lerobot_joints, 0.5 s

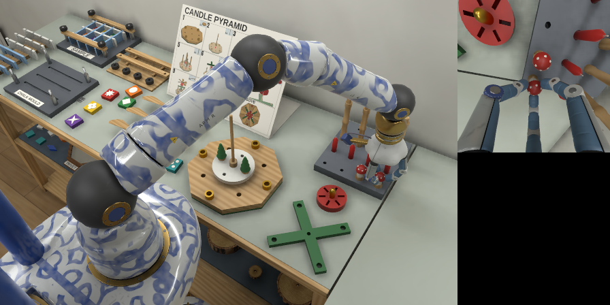R joints 16 65 -26 65 32 51 -33, 602 -300 67, 10 -3 -99, 96 -25 10, 23, tips 0 -19 147, 18 11 147, -16 9 148. Torso joints 561. Base. Camera -122 -447 879, 52 46 -72, 60 -80 -8
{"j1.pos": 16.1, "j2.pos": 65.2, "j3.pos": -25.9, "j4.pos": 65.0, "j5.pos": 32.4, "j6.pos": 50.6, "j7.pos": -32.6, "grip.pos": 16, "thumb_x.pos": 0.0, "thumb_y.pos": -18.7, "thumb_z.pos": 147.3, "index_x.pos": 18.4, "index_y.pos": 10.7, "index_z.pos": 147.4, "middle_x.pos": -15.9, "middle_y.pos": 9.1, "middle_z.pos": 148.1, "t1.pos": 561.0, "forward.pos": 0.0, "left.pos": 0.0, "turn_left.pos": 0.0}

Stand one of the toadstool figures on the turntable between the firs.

{"j1.pos": 16.1, "j2.pos": 64.8, "j3.pos": -26.0, "j4.pos": 65.2, "j5.pos": 32.2, "j6.pos": 50.9, "j7.pos": -32.5, "grip.pos": 4, "thumb_x.pos": 0.0, "thumb_y.pos": -5.6, "thumb_z.pos": 140.6, "index_x.pos": 2.4, "index_y.pos": 0.7, "index_z.pos": 137.4, "middle_x.pos": 1.1, "middle_y.pos": -0.9, "middle_z.pos": 137.1, "t1.pos": 561.0, "forward.pos": 0.0, "left.pos": 0.0, "turn_left.pos": 0.0}
